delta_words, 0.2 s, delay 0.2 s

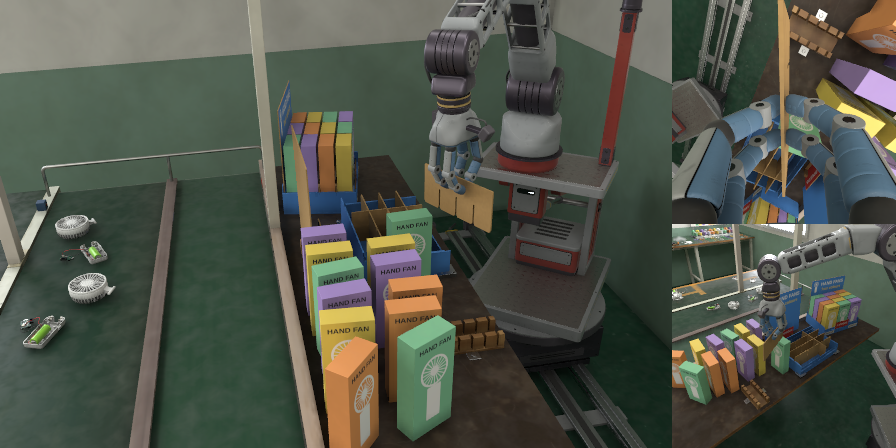R 209 534 1142, 8 100 3, -80 9 -59, 0, tips 18 -6 146, 18 7 146, -18 7 146, -18 -7 146. Base. Camera 834, -2 47 88, 100 4 0

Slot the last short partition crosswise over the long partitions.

R left 28 up 39 away 65 tipnear 1 ccw 18 tipleft 1t500513493i500481490m500482490r500518491 B500500500
